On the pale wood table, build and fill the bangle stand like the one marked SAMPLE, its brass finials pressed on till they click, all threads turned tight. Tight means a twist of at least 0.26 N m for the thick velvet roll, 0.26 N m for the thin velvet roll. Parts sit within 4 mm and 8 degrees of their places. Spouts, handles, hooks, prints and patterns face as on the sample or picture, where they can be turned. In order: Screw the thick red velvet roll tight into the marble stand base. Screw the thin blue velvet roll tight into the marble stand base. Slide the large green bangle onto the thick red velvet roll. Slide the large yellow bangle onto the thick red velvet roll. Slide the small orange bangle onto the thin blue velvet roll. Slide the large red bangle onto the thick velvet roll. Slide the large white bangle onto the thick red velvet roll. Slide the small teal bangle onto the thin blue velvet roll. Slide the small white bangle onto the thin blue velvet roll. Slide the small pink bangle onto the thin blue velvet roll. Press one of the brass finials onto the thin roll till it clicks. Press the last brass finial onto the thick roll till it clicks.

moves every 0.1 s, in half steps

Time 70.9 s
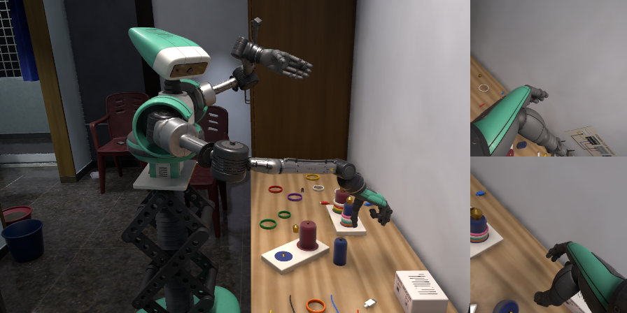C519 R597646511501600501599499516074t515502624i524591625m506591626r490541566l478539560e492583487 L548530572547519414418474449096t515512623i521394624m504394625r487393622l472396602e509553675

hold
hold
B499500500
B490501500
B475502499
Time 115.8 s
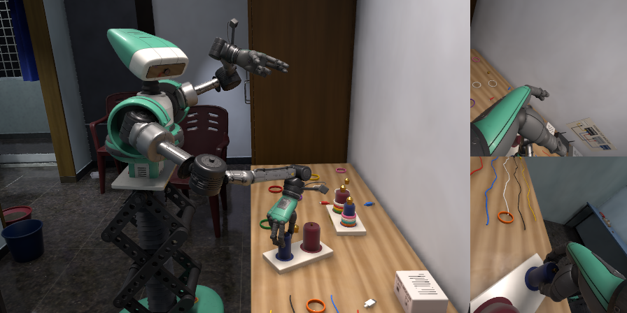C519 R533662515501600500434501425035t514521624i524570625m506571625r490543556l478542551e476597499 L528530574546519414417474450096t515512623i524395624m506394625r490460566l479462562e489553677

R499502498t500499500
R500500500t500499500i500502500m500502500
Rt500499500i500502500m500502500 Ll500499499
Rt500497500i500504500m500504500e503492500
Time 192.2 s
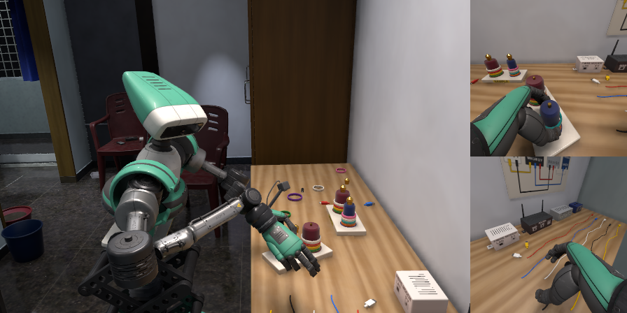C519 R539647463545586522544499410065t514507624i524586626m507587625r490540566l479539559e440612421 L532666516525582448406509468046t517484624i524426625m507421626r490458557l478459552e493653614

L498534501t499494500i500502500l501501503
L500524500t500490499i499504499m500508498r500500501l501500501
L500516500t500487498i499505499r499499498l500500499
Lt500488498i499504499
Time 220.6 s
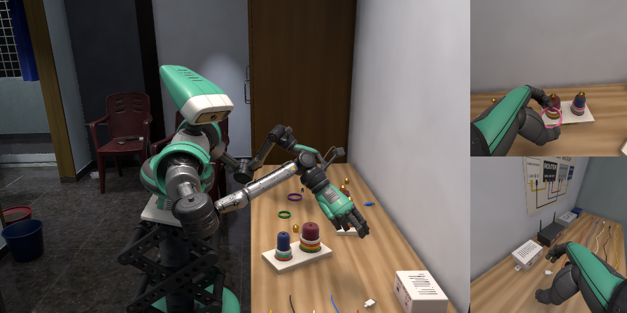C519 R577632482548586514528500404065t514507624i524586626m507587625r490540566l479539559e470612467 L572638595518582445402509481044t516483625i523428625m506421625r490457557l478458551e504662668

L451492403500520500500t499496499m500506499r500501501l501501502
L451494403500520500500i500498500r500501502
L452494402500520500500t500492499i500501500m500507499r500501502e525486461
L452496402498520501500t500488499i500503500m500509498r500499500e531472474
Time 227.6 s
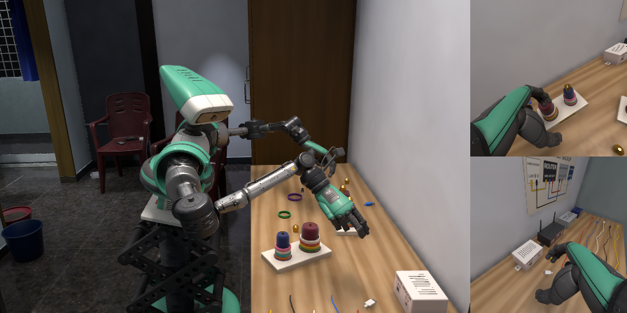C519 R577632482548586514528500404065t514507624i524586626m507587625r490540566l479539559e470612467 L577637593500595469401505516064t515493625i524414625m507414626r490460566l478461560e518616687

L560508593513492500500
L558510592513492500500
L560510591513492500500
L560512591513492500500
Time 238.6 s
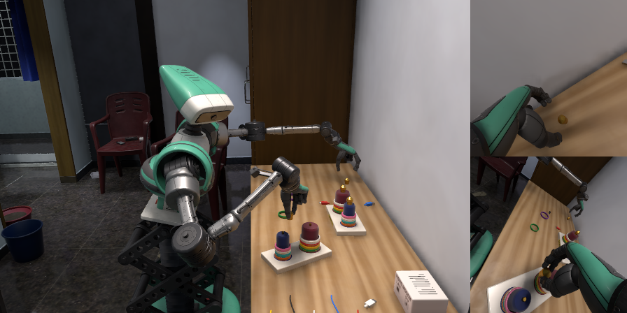C519 R537643525502600501538499593015t515532624i524561625m506561624r490543556l478542551e465636470 L626663669500600500400500497064t515493625i524414625m507414626r490460566l478461560e518619686

R481498443
R489512465500498500500
R494518484498498501500
R498512494
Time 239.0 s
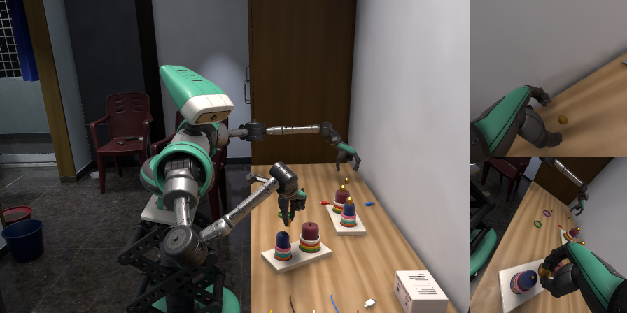C519 R535645516502600501536499593015t515532624i524561625m505561624r490543556l478542551e460638470 L626663669500600500400500497064t515493625i524414625m507414626r490460566l478461560e518619686

hold
hold
R493500498
R488500495
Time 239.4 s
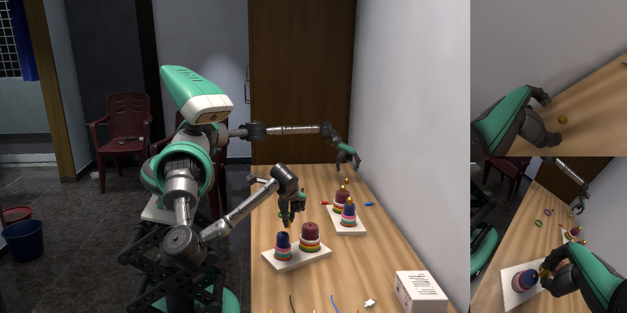C519 R534645516501600500536500593015t515532624i524561625m505561624r490543556l478542551e459638470 L626663669500600500400500497064t515493625i524414625m507414626r490460566l478461560e518619686

R481502493
R478504492t501516495i498491497m500493497
R482508494t501513496i498492498m500495498
R489510496
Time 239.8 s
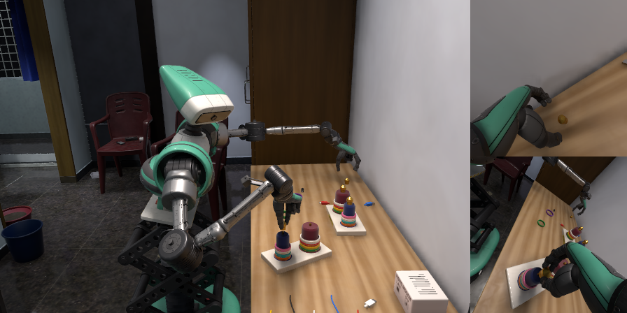C519 R530646514501600500536500593015t515531624i524561625m505561624r490543556l478542551e456641471 L626663669500600500400500497064t515493625i524414625m507414626r490460566l478461560e518619686

R497508500
R501506502
R504506502
R506506501
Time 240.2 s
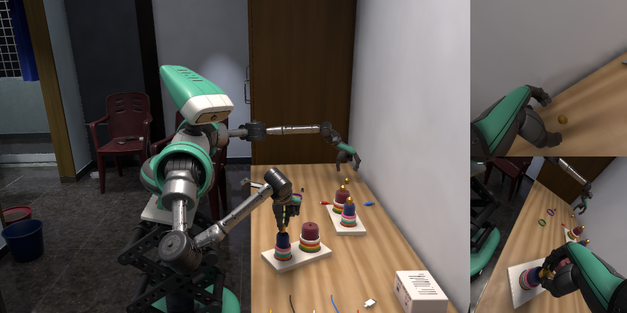C519 R530648515501600500536500593015t515531624i523561626m505561625r490543556l478542551e456642472 L626663669500600500400500497064t515493625i524414625m507414626r490460566l478461560e518619686

R504508502
R504508502
R501508502
R500512500t501515496i499491497m500494498
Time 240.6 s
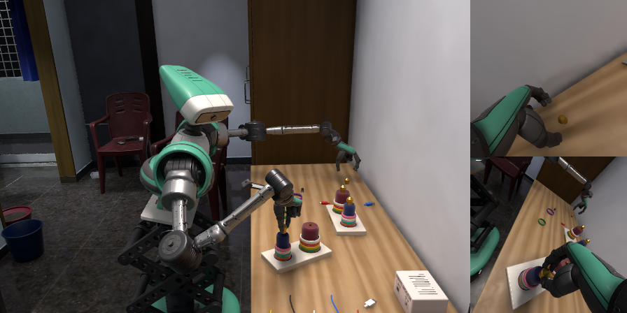C519 R531649515501600500536500593015t515531624i523561626m505561624r490543556l478542551e456642472 L625663669500600500400500497064t515493625i524414625m507414626r490460566l478461560e518619686

R500514500t501517494i499490496m500493497
R500516500t502520493i499489496m500492497
R498516501m500493497
Rt502520494i498492497
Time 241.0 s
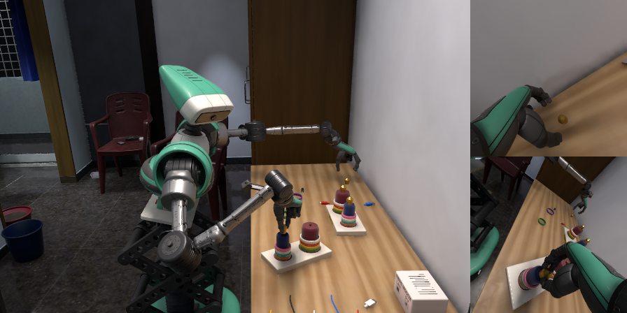C519 R531650515502600500536499593014t514530624i525559625m505560623r490543556l478542551e456643472 L625663669500600500400500497064t515493625i524414625m507414626r490460566l478461560e518619686

hold
hold
R500504500
R501494502
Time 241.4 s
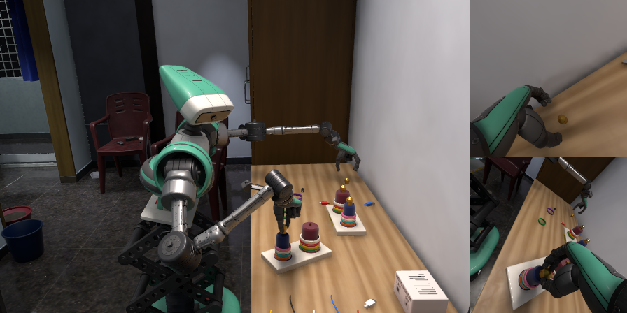C519 R531650515501600500536500593015t514530624i524559625m505560623r490543556l478542551e456643472 L625663669500600500400500497064t515493625i524414625m507414626r490460566l478461560e518619686

R503482503t503521493m500494498
R505474503t502517495i498492498m500494499
R509476505t502513496i498493498m501495499
R512488505
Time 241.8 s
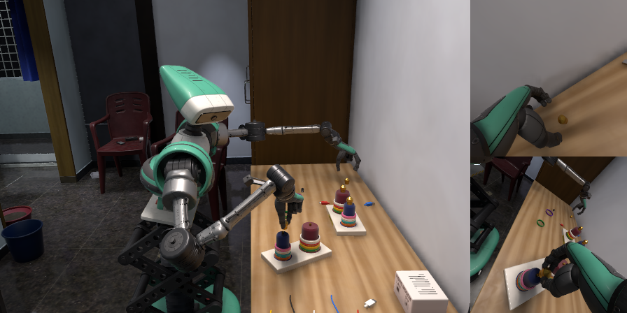C519 R532646515501600500536500593015t515532624i524561626m506562625r490543556l478542551e458639471 L626663669500600500400500497064t515493625i524414625m507414626r490460566l478461560e518619686

Ri499491497m500494497
R503498500
hold
hold
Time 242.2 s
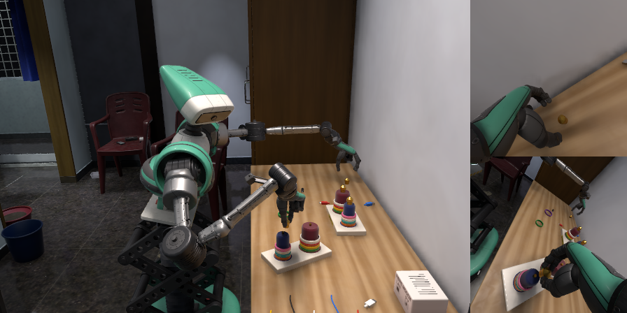C519 R534645516501600500536500593015t515531624i525561625m506561625r490543556l478542551e459638470 L626663669500600500400500497064t515493625i524414625m507414626r490460566l478461560e518619686

R490502498
R483504496
R482510494
R486514496
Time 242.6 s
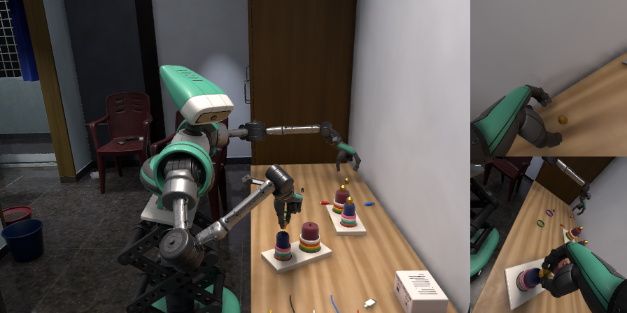C519 R531646515501600500536499593015t515531624i525561625m506561625r490543556l478542551e457641471 L626663669500600500400500497064t515493625i524414625m507414626r490460566l478461560e518619686

R493512498
R501508502
R504508502
R506508501
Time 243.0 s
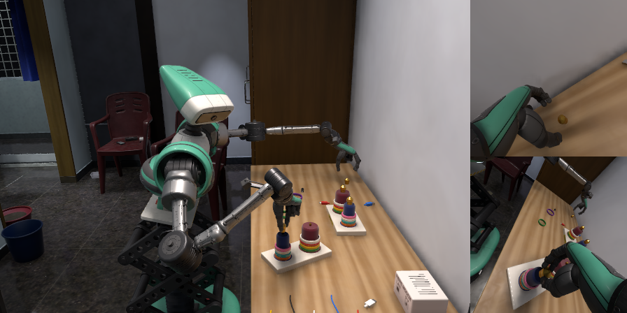C519 R531649515501600500536500593015t515531624i525561625m506561625r490543556l478542551e456642472 L626663669500600500400500497064t515493625i524414625m507414626r490460566l478461560e518619686

R504508502
R504506502
R503506500
R500508500
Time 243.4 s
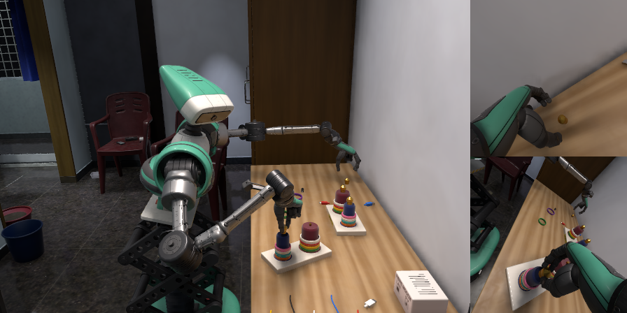C519 R532650515501600500536500593015t515531624i525561625m506561625r490543556l478542551e456643472 L626663669500600500400500497064t515493625i524414625m507414626r490460566l478461560e518619686

R500510500
R500508500
Rt501514496i497491497
Rt501516495i497490497m500493498
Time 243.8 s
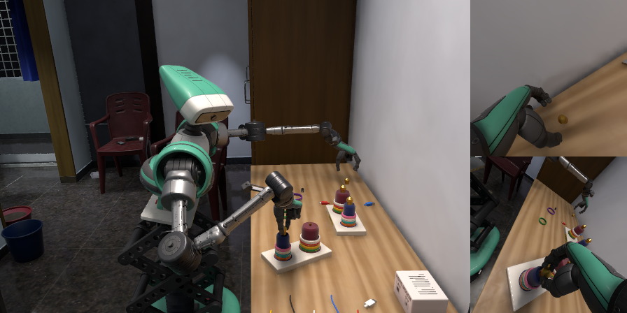C519 R531651515501600500536500593015t516531624i525561625m506561624r490543556l478542551e456643472 L625663669500600500400500497064t515493625i524414625m507414626r490460566l478461560e518619686

Rt501518494i497489496m500492497
R502504499t501519494i498488496
Rt501514496i498491497m500494498
R502502499t500505499i499497499m500498499
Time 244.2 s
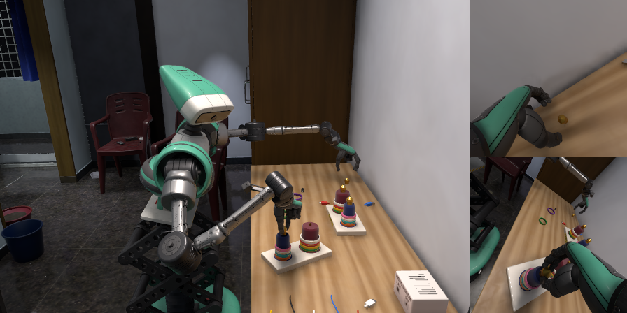C519 R531651515501600500536500593015t516531624i524561626m506561624r490543556l478542551e456643472 L625663669500600500400500497064t515493625i524414625m507414626r490460566l478461560e518619686

R502500499t500499500i500501500m500501500
Rt500499500i500501500m500502500
Rt500498500i500502500m500502500
Rt500498500i500502500m500503500
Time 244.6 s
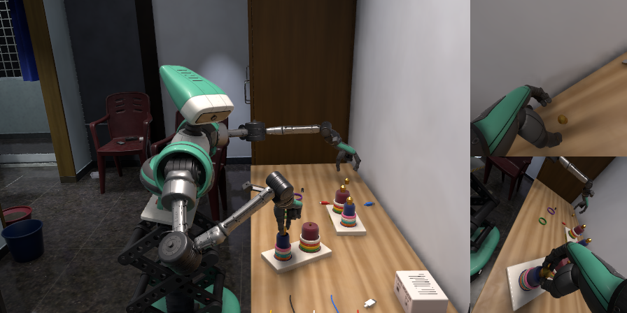C519 R532651515501600500536500593020t516529624i524564626m506563624r490543556l478542551e456643472 L626663669500600500400500497064t515493625i524414625m507414626r490460566l478461560e518619686

R500498500t500498500
R498488501i500501500
R497478500t500501500
R497476500t499500500i500502500r500500503l500498504
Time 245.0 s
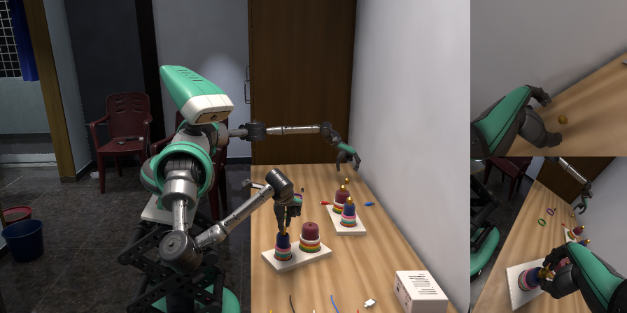C519 R531648515501600500536500593022t516528624i524565626m506565624r490543556l478542551e456642472 L626663669500600500400500497064t515493625i524414625m507414626r490460566l478461560e518619686

R499480498m500501500r500499504l500499503
R500488500m501501501r500498507l501498506
Rt500499501r500499504l501500504
Rr500501504
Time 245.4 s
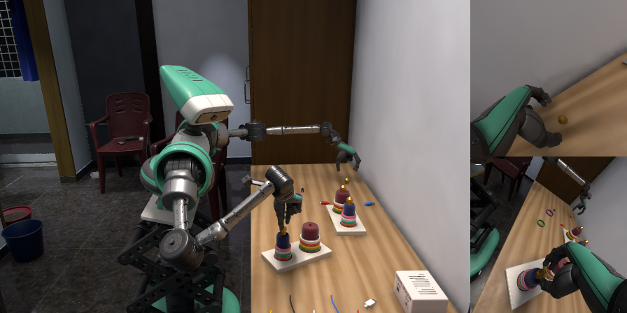C519 R531646515501600500536500593024t515527624i524567626m506566625r490541563l478540557e457641471 L626663669500600500400500497064t515493625i524414625m507414626r490460566l478461560e518619686

Rt500499500m500501500r500500502l500500502
Rt500504500i499496500m500497500r500499503l500499503
Rt500506500i499493500m500495500
hold
Rt500506500i500494500m500495500
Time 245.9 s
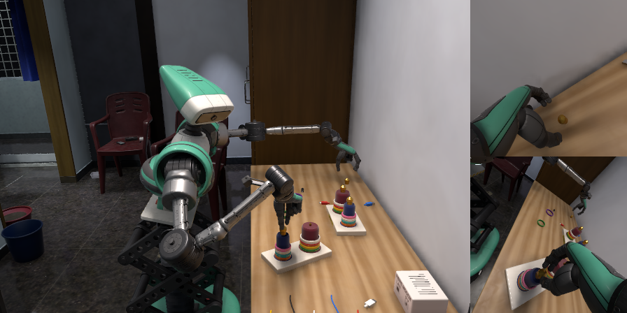C519 R531647515501600500536500593015t515532625i523561626m507562625r490540566l478539560e457641471 L626663669500600500400500497064t515493625i524414625m507414626r490460566l478461560e518619686

Rt500504499i500497499m500498499l501500500
Rt501512496i499493498m499494498r500500498l501500498
Rt500502499i500498499m500499499r501500500l501500500
R500504500t500498501i500501501m500499501r500500501
